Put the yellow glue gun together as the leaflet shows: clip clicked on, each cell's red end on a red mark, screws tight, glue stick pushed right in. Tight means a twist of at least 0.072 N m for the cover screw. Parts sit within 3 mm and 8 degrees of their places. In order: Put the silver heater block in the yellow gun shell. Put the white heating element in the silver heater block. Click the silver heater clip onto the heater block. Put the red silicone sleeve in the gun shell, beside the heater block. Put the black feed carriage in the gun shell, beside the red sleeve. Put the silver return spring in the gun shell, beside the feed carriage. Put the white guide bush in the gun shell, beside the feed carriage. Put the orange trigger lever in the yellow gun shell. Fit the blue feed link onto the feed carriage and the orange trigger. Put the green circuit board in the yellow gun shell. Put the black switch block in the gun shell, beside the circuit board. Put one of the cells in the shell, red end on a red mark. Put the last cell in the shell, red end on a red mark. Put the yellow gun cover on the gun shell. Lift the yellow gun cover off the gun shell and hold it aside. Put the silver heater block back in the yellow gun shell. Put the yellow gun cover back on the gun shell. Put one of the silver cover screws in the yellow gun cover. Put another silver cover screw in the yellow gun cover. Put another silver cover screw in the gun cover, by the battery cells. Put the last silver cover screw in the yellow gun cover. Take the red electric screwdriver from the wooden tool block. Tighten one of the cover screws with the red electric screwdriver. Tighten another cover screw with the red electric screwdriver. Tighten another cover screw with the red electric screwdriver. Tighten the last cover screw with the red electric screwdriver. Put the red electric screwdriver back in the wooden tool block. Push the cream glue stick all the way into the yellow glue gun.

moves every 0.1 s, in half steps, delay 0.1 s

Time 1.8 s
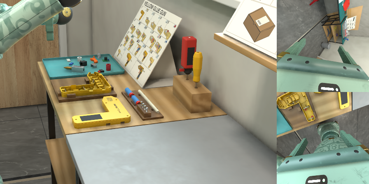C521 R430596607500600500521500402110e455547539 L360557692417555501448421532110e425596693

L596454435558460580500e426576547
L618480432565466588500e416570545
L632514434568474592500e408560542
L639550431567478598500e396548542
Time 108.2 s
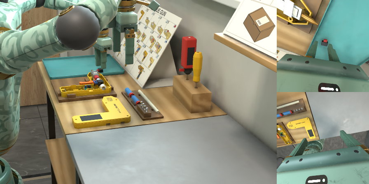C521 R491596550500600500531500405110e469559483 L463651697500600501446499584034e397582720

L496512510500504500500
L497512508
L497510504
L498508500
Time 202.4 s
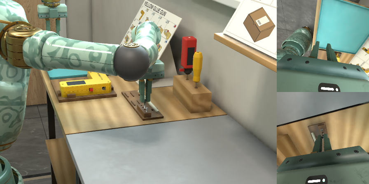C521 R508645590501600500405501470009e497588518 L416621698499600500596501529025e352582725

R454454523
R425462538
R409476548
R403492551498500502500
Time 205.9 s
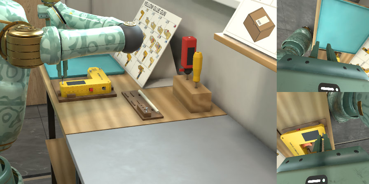C521 R435638628500600499404500471009e494590586 L416621698499600500596501529025e352582725

R498508500
R498508498
R500510498
R500510500
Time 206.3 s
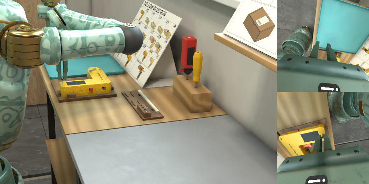C521 R435640628500600499404500471009e494591586 L416621698499600500596501529025e352582725

R500510500
R498510500
R498510498
R498510498
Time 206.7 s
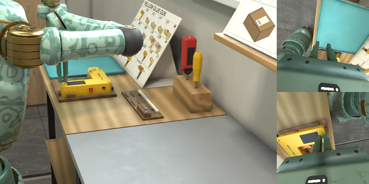C521 R435643628500600499404500471009e494592586 L416621698499600500596501529025e352582725

R500508500
R500504500
R500500500
hold
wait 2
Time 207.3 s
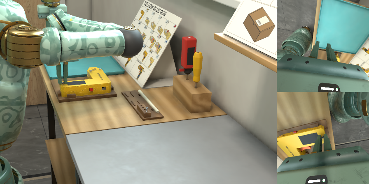C521 R435644628500600499404500471009e494593586 L416621698499600500596501529025e352582725

hold
hold
R500500500500500500506
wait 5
R505484497
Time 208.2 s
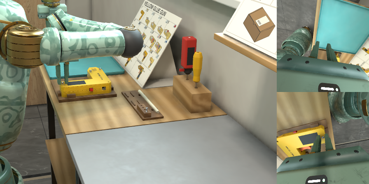C521 R435644628500600499404500471015e494593586 L416621698499600500596501529025e352582725

R514470490500500500506
R543476473
R574490455
R592498444
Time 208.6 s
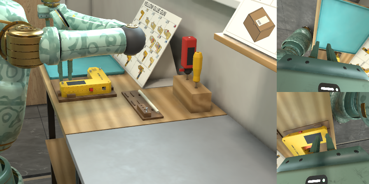C521 R440640625500600499404500471021e497590580 L416621698499600500596500529025e352582725

R599500441
R599500439
R601500440500500498500
R601500440
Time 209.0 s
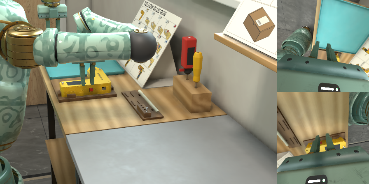C521 R462640613500600500404500471021e504588553 L416621698499600500596500529025e352582725

R603498440500500500500
R601498441
R599500441
R596500443500500498500
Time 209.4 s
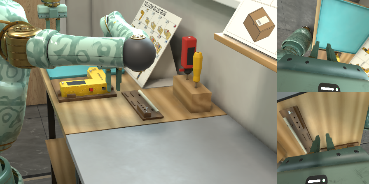C521 R485640600499600500404499471021e501586529 L416621698499600500596500529025e352582725

R592502446
R576508456
R558516467
R536522479
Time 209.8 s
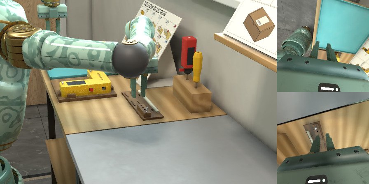C521 R504641588499600500404500471021e496586516 L416621698499600500596500529025e352582725

R518522491
R507516497
R500508498
hold
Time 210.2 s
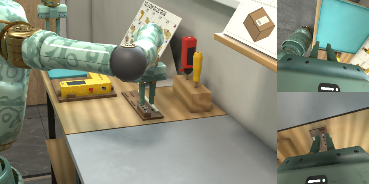C521 R510646586500600500404500471021e495587514 L416621698499600500596501529025e352582725

R500502500
hold
hold
hold
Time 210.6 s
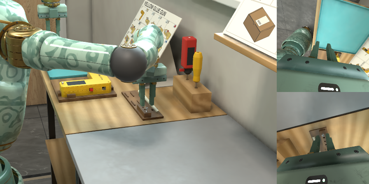C521 R510646586500600500404500471021e495588514 L416621698499600500596501529025e352582725

R498504500
R500510500
R500512500
R500510500
R498506500
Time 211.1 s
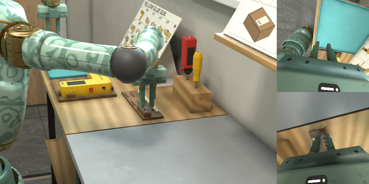C521 R510648586500600499404500471021e496588514 L416621698499600500596501529025e352582725

R498504500
hold
R500502500
R500500500500500500487
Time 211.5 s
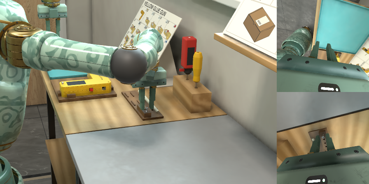C521 R510649586500600500404500471021e496589515 L416621698499600500596501529025e352582725

hold
hold
hold
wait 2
R498492498
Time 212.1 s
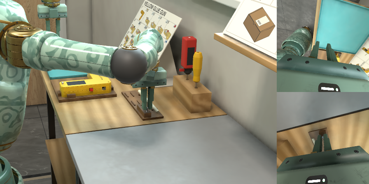C521 R510650586500600500404500471008e496589515 L416621698499600500596501529025e352582725

R498486498
R498476500
R498466502
R495456505
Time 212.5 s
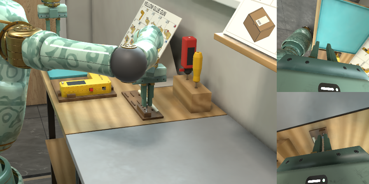C521 R509646586500600500404500471008e495588514 L416621698499600500596501529025e352582725

R489450516
R470454546
R449462575
R438478591
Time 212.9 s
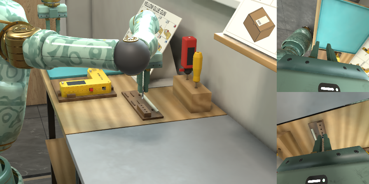C521 R505636593500600500404500471008e497584519 L416621698499600500596501529025e352582725

R436492593
R436500593
R436500593
R438500591
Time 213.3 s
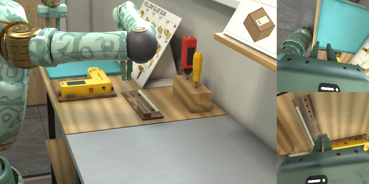C521 R490634614500600499404500471008e503583539 L416621698499600500596501529025e352582725

R441500586
R452500569
R463502555
R475508539
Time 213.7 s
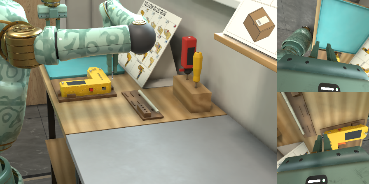C521 R478634631500600499404500471008e503583561 L416621698499600500596501529025e352582725

R484512524
R492512511
R498508502
R498506500
